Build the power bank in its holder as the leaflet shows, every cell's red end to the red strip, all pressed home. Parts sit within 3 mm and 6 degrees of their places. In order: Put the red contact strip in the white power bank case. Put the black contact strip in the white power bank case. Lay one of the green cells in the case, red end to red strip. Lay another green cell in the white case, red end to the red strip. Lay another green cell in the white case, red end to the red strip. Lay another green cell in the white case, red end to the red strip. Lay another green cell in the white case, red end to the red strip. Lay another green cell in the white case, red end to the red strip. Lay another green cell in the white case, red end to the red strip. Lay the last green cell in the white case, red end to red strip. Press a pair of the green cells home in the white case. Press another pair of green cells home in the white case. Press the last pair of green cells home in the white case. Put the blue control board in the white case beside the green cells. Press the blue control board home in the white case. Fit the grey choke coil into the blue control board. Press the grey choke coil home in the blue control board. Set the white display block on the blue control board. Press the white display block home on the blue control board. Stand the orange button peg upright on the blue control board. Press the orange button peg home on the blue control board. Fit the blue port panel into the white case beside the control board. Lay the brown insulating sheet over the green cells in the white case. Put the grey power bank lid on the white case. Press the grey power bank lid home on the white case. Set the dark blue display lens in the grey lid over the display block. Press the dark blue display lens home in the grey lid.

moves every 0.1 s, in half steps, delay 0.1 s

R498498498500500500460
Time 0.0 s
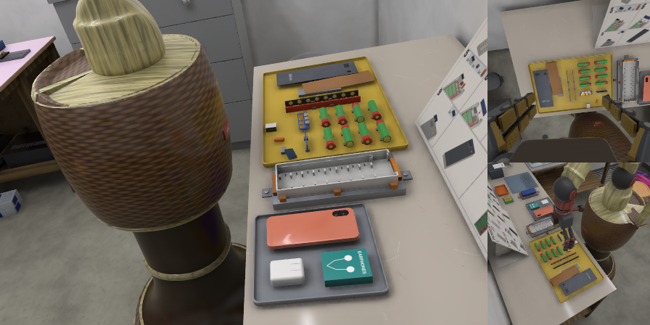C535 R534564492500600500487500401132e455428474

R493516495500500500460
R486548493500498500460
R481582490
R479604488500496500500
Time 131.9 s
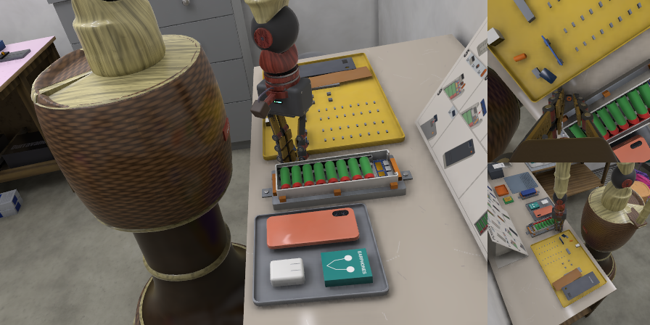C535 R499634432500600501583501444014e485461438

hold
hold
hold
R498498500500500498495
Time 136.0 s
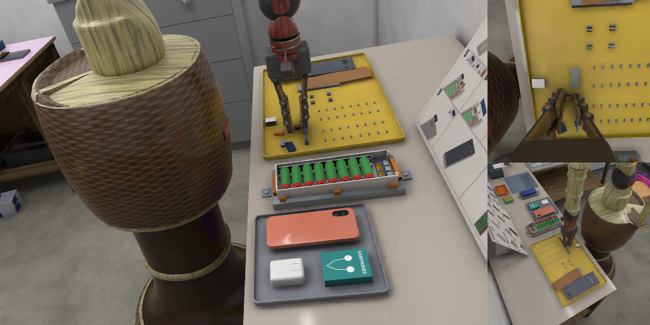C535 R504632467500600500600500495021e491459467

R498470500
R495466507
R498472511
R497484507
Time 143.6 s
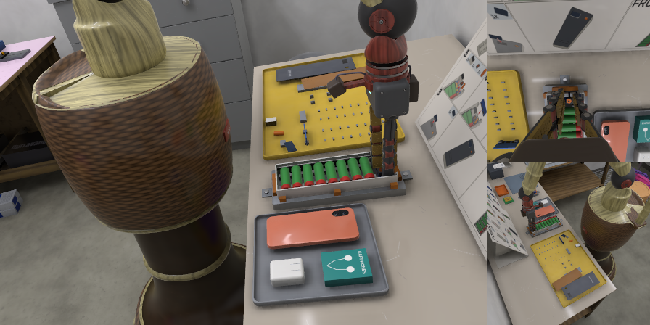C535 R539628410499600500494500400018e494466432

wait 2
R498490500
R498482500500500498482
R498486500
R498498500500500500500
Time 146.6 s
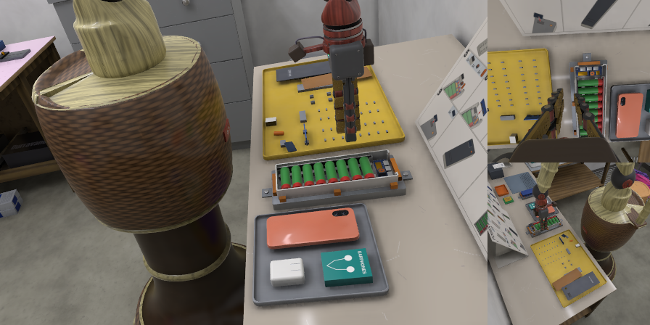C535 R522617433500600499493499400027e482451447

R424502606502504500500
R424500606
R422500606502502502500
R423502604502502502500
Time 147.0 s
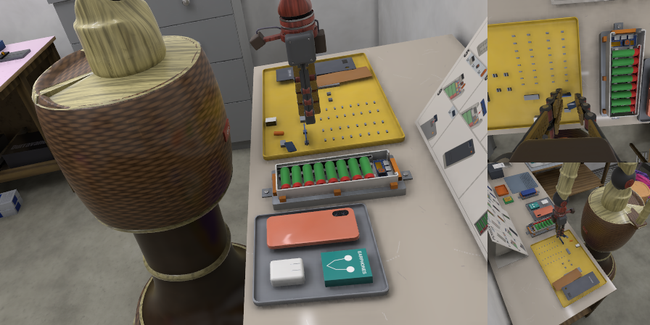C535 R506617455501600499490499400027e477447460

R425506601502504502500
R434512589
R447520572
R467530544
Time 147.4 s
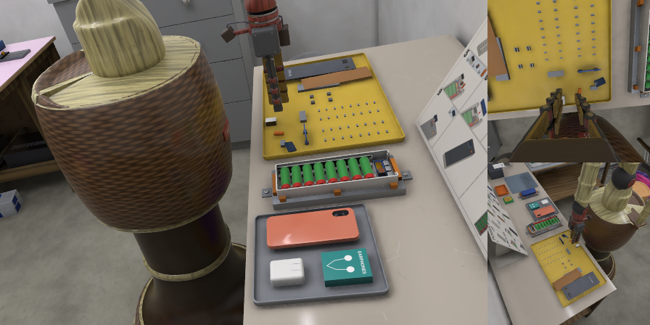C535 R492620475500600499489499401027e474448473

R486536520
R497524505
hold
R498498500
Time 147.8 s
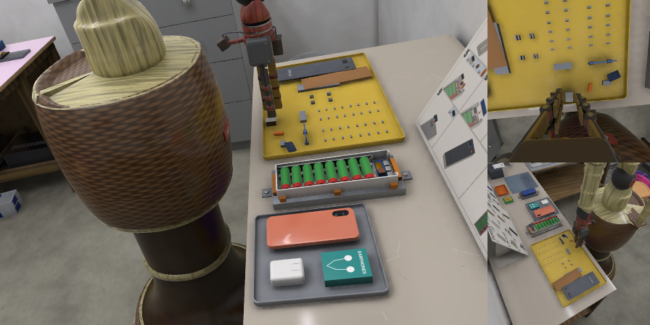C535 R491625477500600500489500401027e479452475

hold
hold
hold
hold
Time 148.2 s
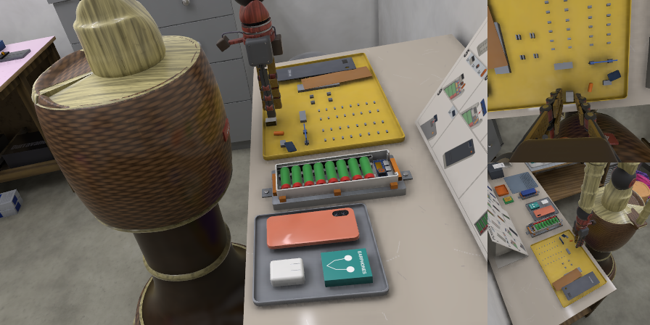C535 R491625477500600500489500401027e479452476

R499496496
hold
hold
hold
R498514498
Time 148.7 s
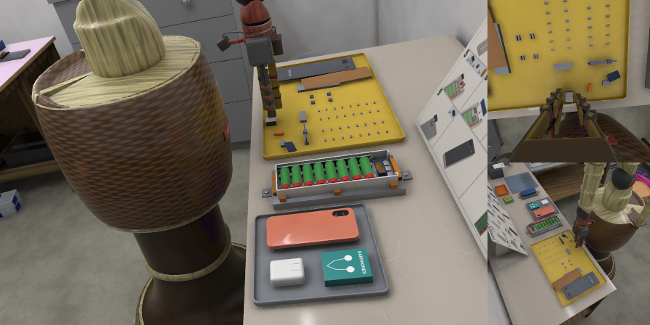C535 R491625477500600500489500401027e479452475

R497530497500502500500
R497530497
R498518498
R498508498
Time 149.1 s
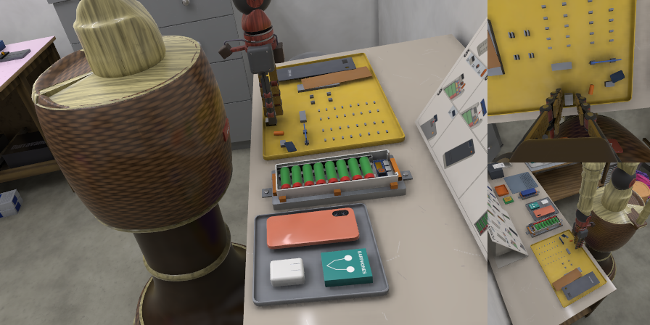C535 R491631477499600500488500401027e484458476

R496504499
hold
hold
R500498498500500500486
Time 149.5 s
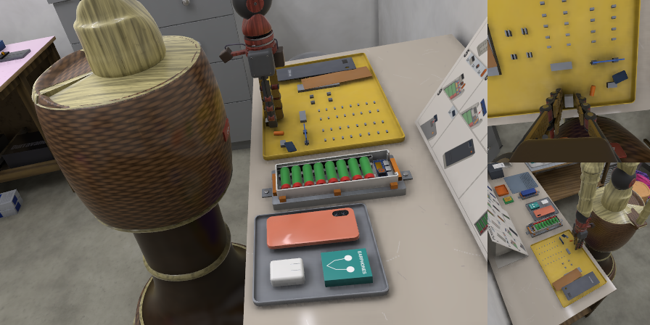C535 R491632477500600500488500401027e485458476

Re461504492
R498498498
Re466504494
Re472504494
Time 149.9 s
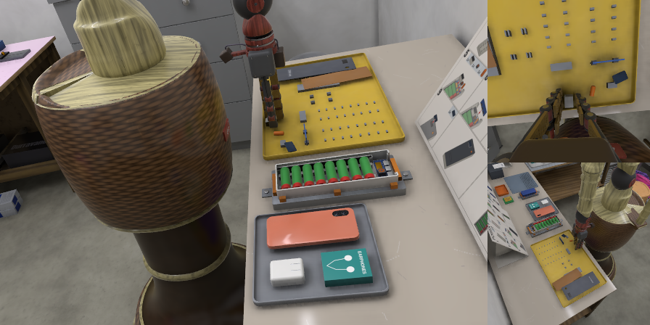C535 R491632477499600500488500401022e483459476

Re474502496
Re481502496
Re483502498
R500498498500500498492
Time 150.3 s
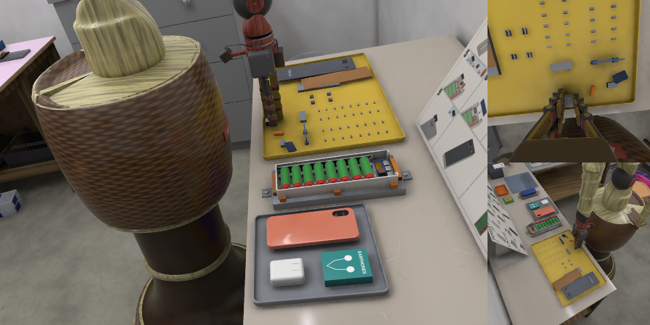C535 R491632477499600500488500401018e482459476

Re485502497
Re483504498
Re483504498
Re483504498
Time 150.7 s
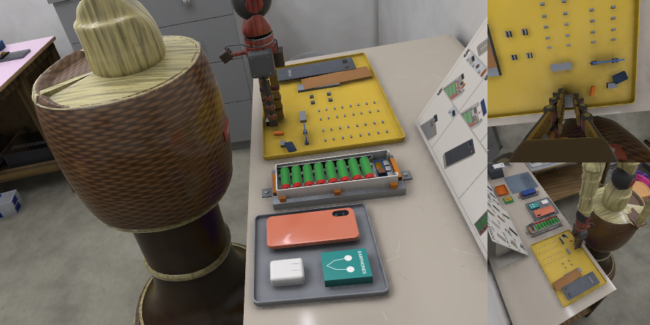C535 R491632477500600500488500401018e482459476

Re483504498
R498496498500500500504
Re483504498
R498498498
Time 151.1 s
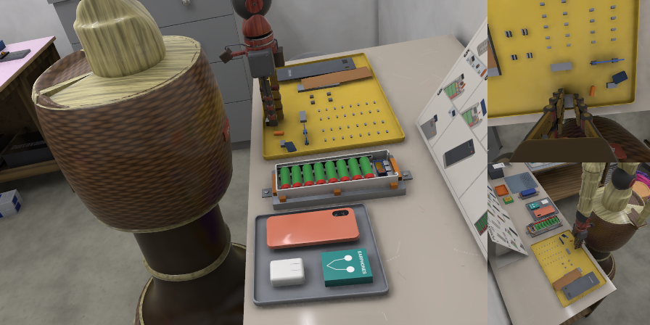C535 R491632477500600500488500401018e481459476

Re487504499
hold
hold
hold
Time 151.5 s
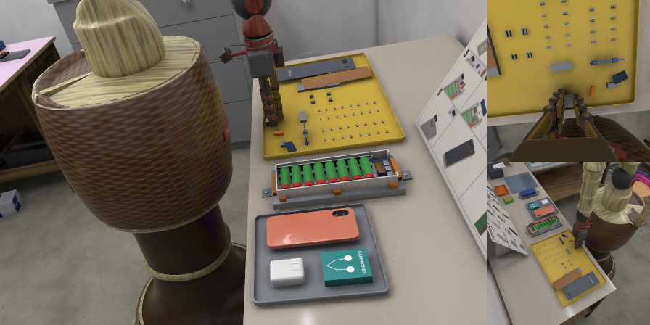C535 R491632477500600500488500401018e480459475

hold
R498496498
R496496499
Re492502500
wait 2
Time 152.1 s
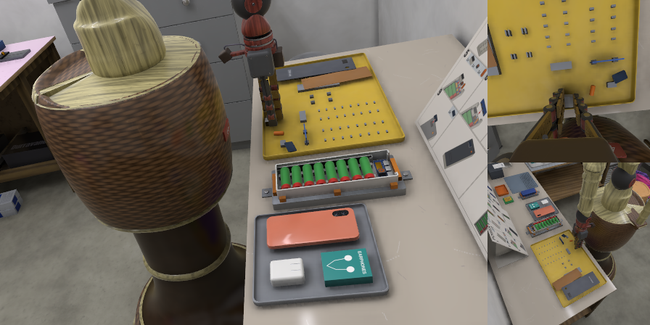C535 R490632477500600500488500401018e480459475

hold
R498486498
R500476498
R507470496500496500500
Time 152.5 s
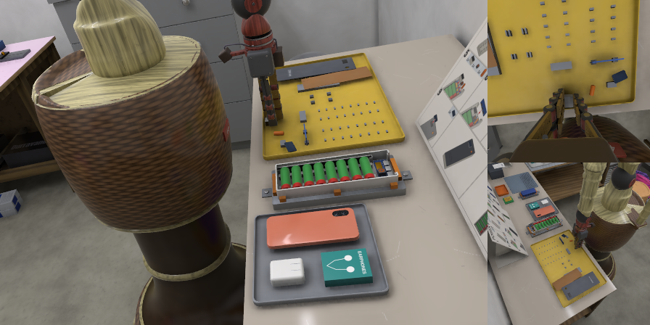C535 R491630477500600500488500401018e479457475

R515470493500494500500
R522478491500492500500
R522488491500490500500
R515494493
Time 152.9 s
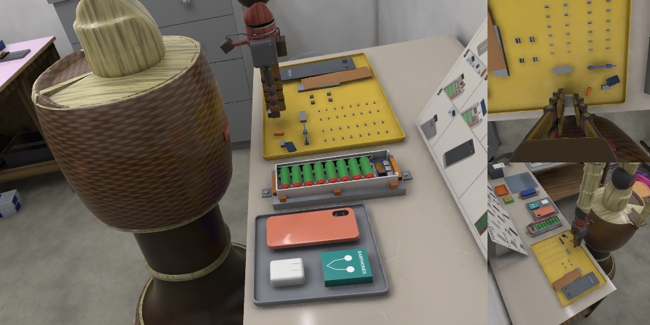C535 R494626476500600500493500400018e477453473

hold
hold
hold
hold
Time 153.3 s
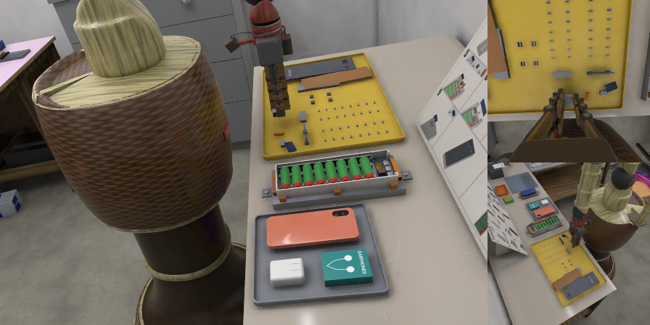C535 R496625475500600500495500400018e477453473

R498514500
R500528502
R498528502
R500518500500498500500
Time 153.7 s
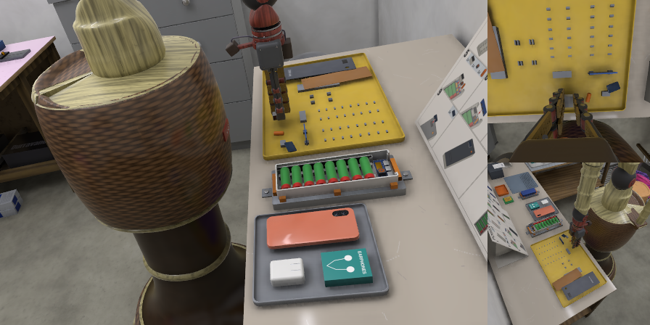C535 R496630475500600500495500400018e481457474

R496510499
R498504498500500500510
R498500498500500500509
hold
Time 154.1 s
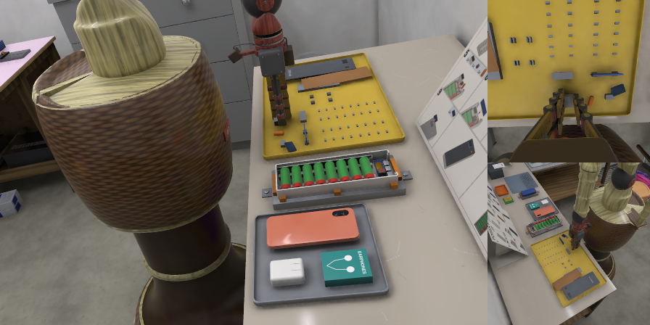C535 R496632476500600500495500400018e483459474

hold
hold
hold
hold
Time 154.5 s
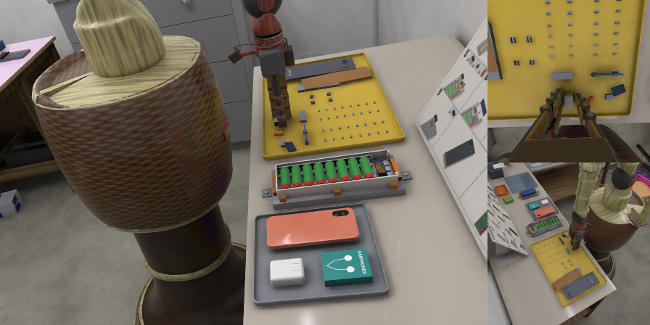C535 R496632476499600500495500400027e483459474

hold
R498484498e484492500
R498470498500498500506
R497470495500482500500
R493478489500462500500
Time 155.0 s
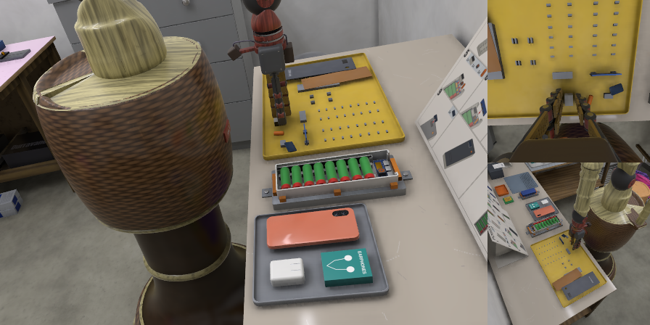C535 R496628476500600500497500400027e479456473

R495488489500438500500
R496492493500416500500
R497494495500406500500
R496496493500406500500
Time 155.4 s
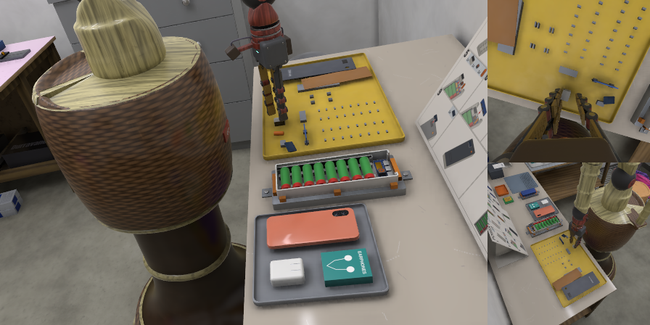C535 R495626474500600500547500412033e481453473

R494496491500406500500
R494496491500406500500
R494496493500406500500
R496498493500414500500
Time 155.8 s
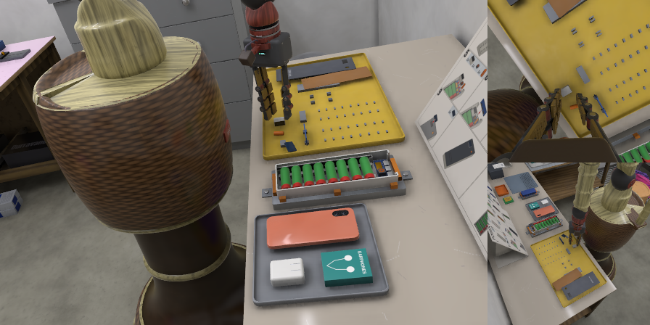C535 R494626472500600500593500463033e483453472

R497498495500448498500
hold
R498496498500498500500
hold
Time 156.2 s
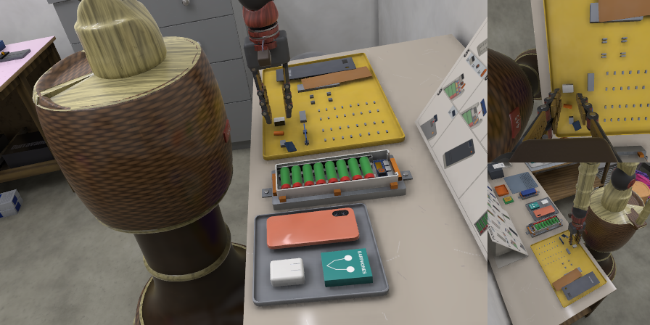C535 R494626472500600500600500495033e482453471

hold
R498512498
R496524501500502500500
R496524501
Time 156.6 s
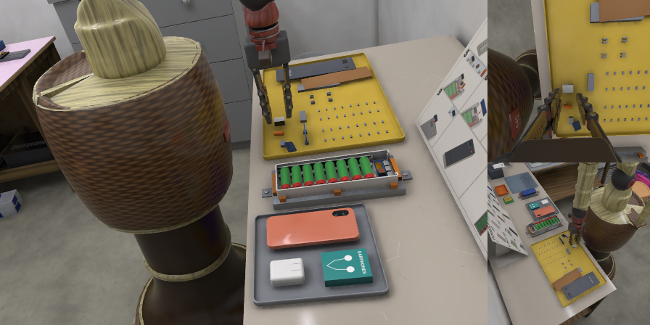C535 R494628472500600500600500495033e483456471

R498516500
R498510498
R498506498
hold
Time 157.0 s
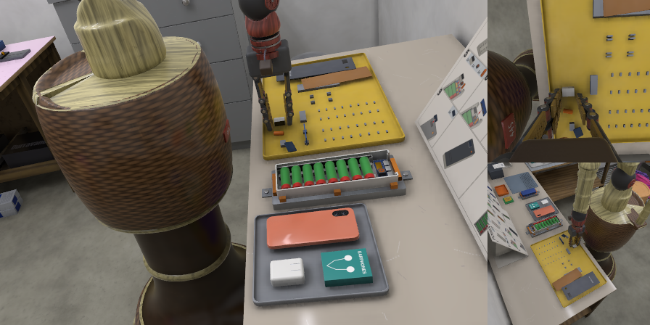C535 R494632472499600500600501494033e483459471

hold
hold
R498498498500500500487
hold
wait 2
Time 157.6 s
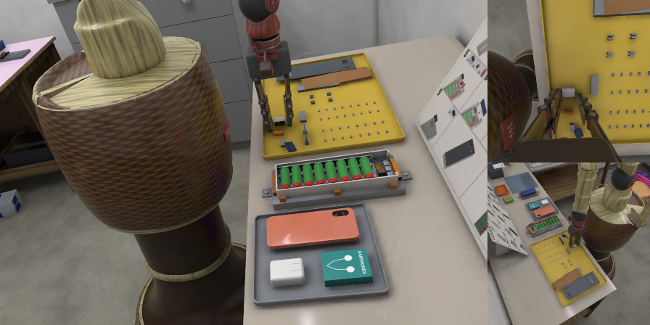C535 R494632472499600500600501494032e483459472

hold
hold
hold
R498496498500500498493
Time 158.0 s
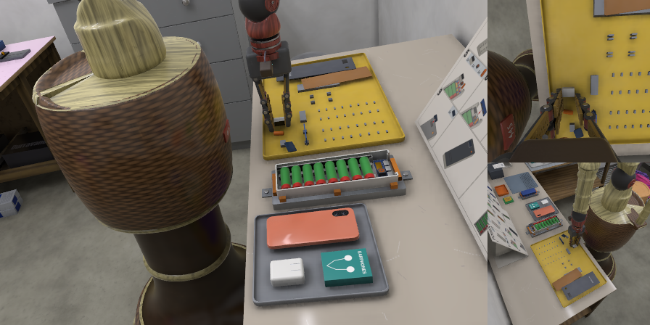C535 R494632472499600500600501494025e483459472

hold
hold
hold
hold
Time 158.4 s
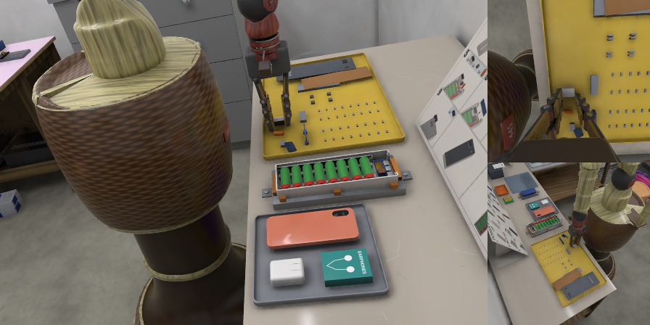C535 R494632472500600499600500494025e481459472

R498488498
R498478498
R501472504494502501500
R504474507486504501500
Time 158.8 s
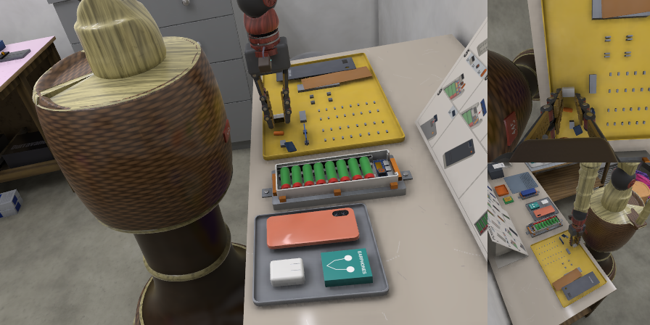C535 R494629472500600498600500494025e480456473

R502480508474506502500
R499488504462508505500
R502492500456508504500e490532562
R504494499454508504500
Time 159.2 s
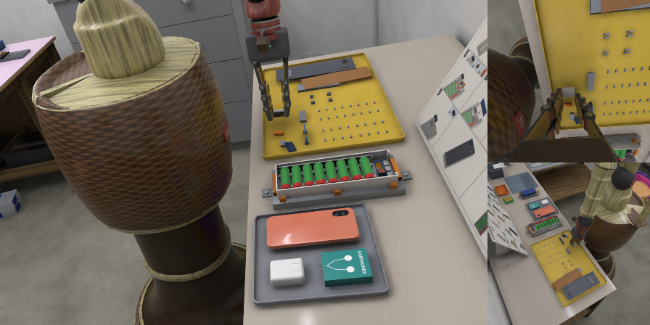C535 R494626474496596473599501489025e469459483

R504496501454510504500
R502494502456510506500
R498492500456510506500
R498494500455510508500
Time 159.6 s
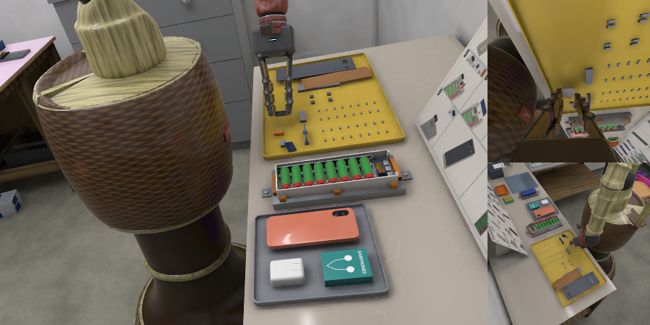C535 R496625474489581443598500482025e476469498

R498494500455510508500
R500496500455508510500
R500496500455508510500
R500496502455510510500
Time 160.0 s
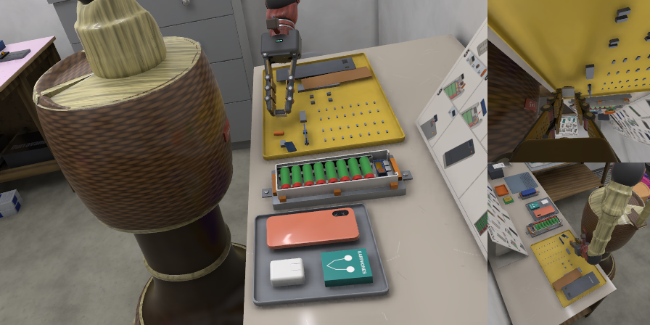C535 R496624475479556420597500475025e485485512

R498496502458510512500
R501496504460508513500
R500496500475506508500
R498498498490502502500
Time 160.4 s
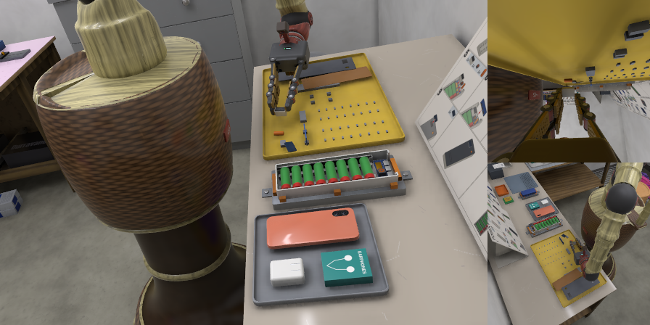C535 R497624476470531410595500469025e492502520

hold
hold
R499512496
R501526494502500502500
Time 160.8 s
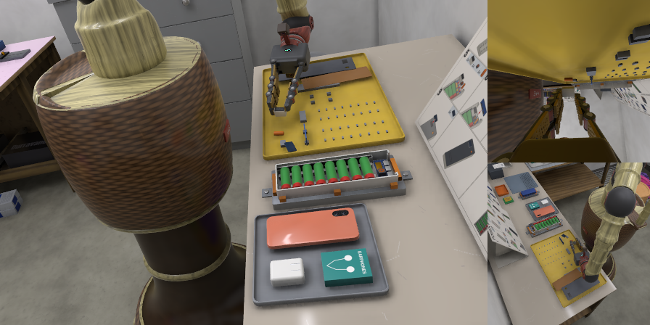C535 R496625476471530409595500469025e493503520

R501526494
R500518498
R496512499
R496508499502500498515
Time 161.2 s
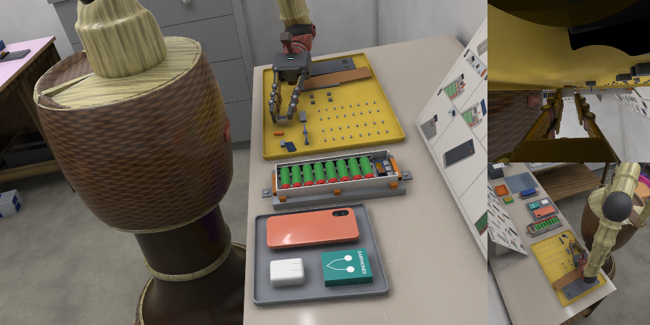C535 R497630475470531409595501469025e494508521

hold
R500498498
hold
hold
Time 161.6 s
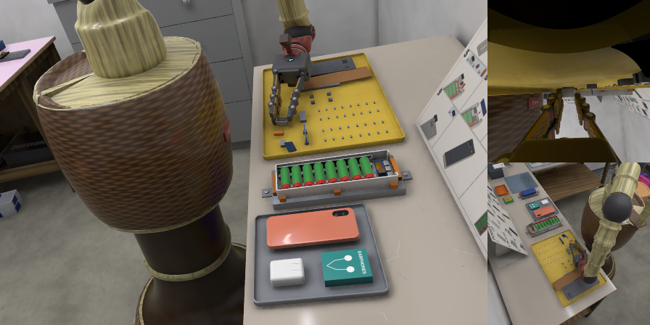C535 R497630475471531410595500469028e494508521

hold
hold
hold
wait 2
R501486506
